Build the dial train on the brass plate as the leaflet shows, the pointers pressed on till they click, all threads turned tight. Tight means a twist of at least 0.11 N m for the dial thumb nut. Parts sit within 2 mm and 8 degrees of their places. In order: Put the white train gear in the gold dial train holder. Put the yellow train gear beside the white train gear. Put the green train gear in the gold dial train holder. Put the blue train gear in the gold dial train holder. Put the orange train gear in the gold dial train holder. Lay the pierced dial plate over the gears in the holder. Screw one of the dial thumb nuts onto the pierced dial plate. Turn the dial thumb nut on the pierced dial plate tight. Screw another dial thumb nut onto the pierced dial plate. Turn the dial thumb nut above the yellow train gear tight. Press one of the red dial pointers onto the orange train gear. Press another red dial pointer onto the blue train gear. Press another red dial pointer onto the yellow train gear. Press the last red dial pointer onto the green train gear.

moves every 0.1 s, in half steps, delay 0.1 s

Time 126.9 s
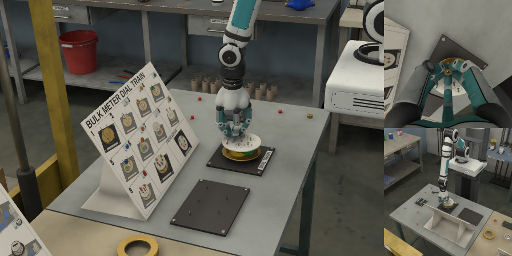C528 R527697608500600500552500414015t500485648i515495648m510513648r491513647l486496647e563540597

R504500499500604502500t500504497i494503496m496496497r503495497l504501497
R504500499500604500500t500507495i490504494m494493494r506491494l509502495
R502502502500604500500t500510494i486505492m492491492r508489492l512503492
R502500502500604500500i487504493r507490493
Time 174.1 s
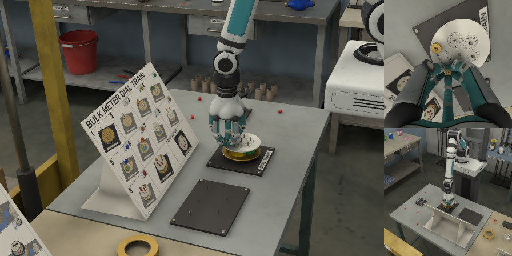C528 R522698595500600500467500406013t500485646i513494646m509511646r492512646l486497646e561541589

R502500500500606500500
R502500500500606500500l513501493
R502500500500606500500
R502500500500606502500
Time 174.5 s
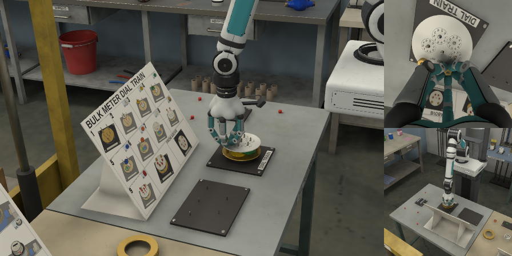C528 R522698595501600501409501458013t500486646i513495646m509511646r491512646l486496646e561541589

R502500500500604502500
R502500500498604500500
R502500502498606500500
R502500502500606502500
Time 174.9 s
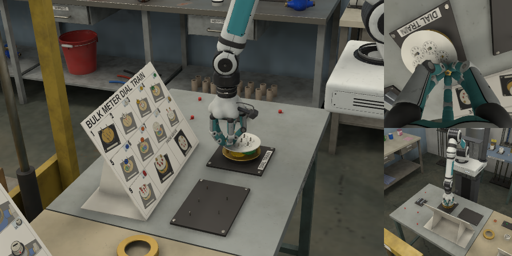C528 R522698595501600500406501534013t500486646i513495646m509511646r491512646l486496646e561541589

R502500500500606502500
R502500500500606500500
R502500500500606500500
R502500500500598502500i490506494m490493494r505489493l513499493
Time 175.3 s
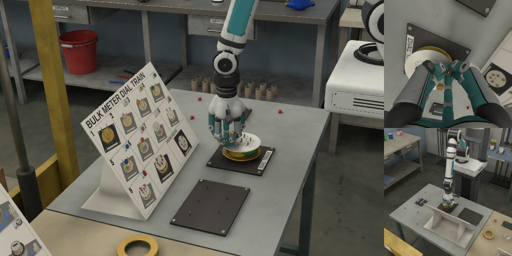C528 R522698595501600500468500595013t500486646i513494646m510510646r493513646l486498646e561541589

R502500502500562502500i491507494r504488493l514497493
R502500502500524500500
Ri491509494m488494494r502488494l514496493
hold
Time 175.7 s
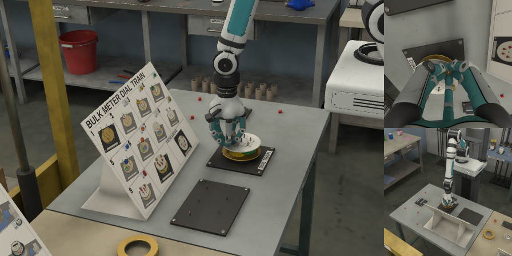C528 R522698595501600500495500600013t500486646i513493646m510510646r493513646l486497646e561541589

Rt500508495i491510493m487494493r502487493l515496492
Ri490511493r503486493l516496492
R502500500500510500500t500509495m487493492
R502500500500544500500r503486493
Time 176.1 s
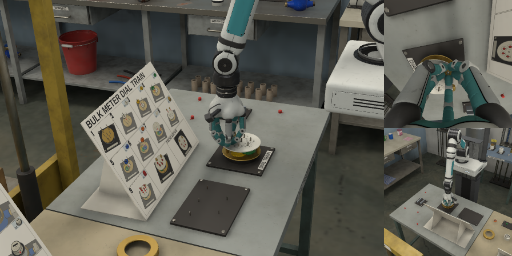C528 R522698595500600500496500600013t500486646i513494646m509511646r493512646l486496646e561541589

R502500502500578500500l515499492
R504500501500594502500i491511494r502485493l513504493
R504500501500598502500
R502500502500600500500
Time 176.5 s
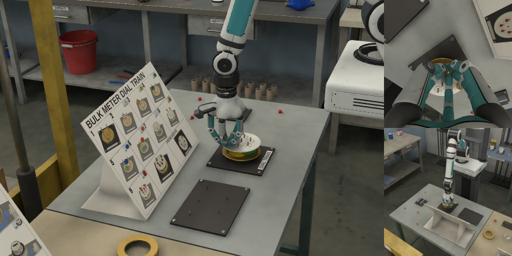C528 R522698595500600500558500582013t500486646i512493646m509512646r494514646l487494646e561541589

R504502501500600500500i492513493r500483492
R504502501500600500500
R504502501500594500500
R504502501500560500500m486493492l515498492
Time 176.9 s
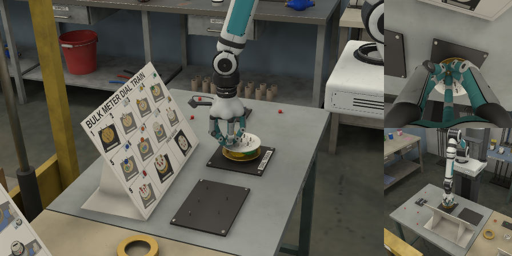C528 R522698595500600500595500531013t500487646i513494646m511511646r490511646l487497646e560541589

Rm484495492r504486492l516495492
hold
Rr508489492l516494492
Rt500506497i492506496m491493495r507493495l511499495
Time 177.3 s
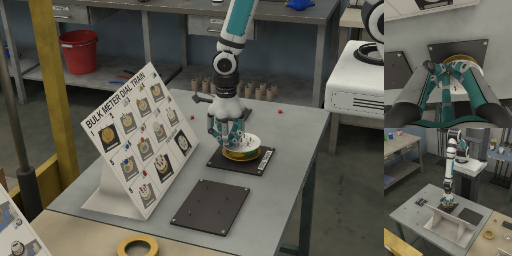C528 R522698595500600500599500514013t500487645i513495646m511510646r488508646l488494646e560541589

R506498501t500502499i498503498m496499498r503498498l502504498
R506494499t500499500i501500500m501500500r501500500l496507501
Rt500499500i501500500m500501500r500500499l496506501
Rt500499500i501500500m499501500r499500499l497505500
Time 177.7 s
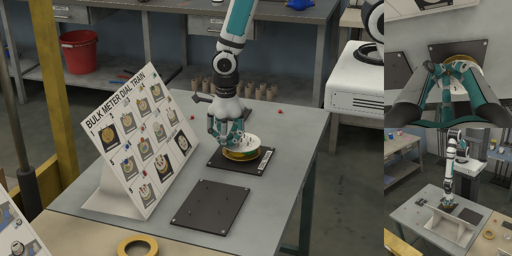C528 R522697595500600500599500514016t500486646i515494647m514511646r487510646l487495646e561540589

Rt500499500i501500500m499502500l498503500
Rt500497499i503500499m500503499r498502500l496501499
R504498501t500496499i503500499m501503499
Ri503500499l497500500
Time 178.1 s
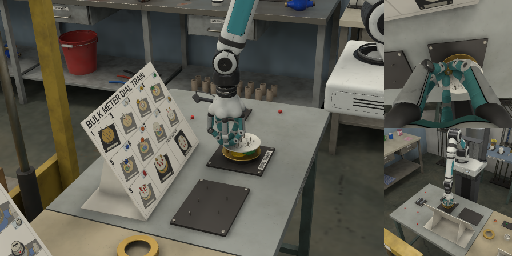C528 R522697595500600500599500514019t500483646i517494646m513513646r486511646l484496646e561540589

R502496502t500499500i501500500m500501500
R502488502t500499501i501500501m499501501r501502501l498499501
R502480502m499502501r502503501l499498501
R502470500m499502501r502504501
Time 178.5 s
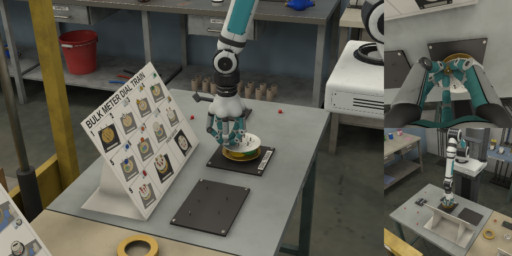C528 R522696595500600500599500514023t500481646i519493646m513515646r486513646l481496646e562539589

R502466500
R502472502m499501500l500499500
R502480502
hold
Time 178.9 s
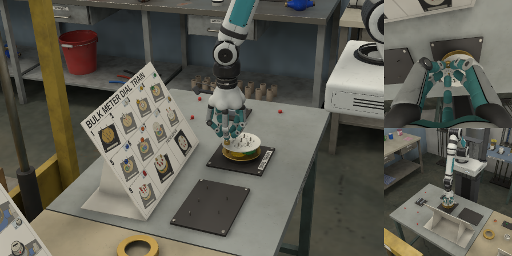C528 R523689595500600500599500514024t500480646i519494647m512516646r488516647l481494647e567535588

hold
R502498502
hold
Rt500499500i501500500r500501500l499499500
Rt500489504i513496505m506508504r495508503l487496504
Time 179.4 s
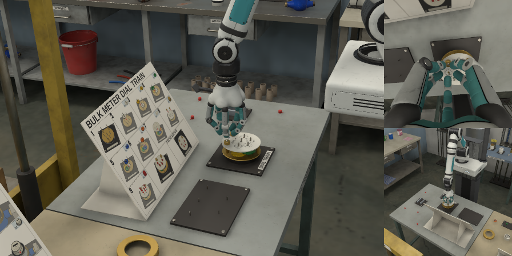C528 R522689595500600500599500514024t500480646i519494647m512516646r488516647l481494647e567535588

Rt500467507i542487507m519526507r481527506l454485506
Rt500449505i573476495m528538505r473538505l433478498
Rt500451499i572477484m532545497r468544498l425476482
Rt500461493i550484481m526535493r475535493l449484480
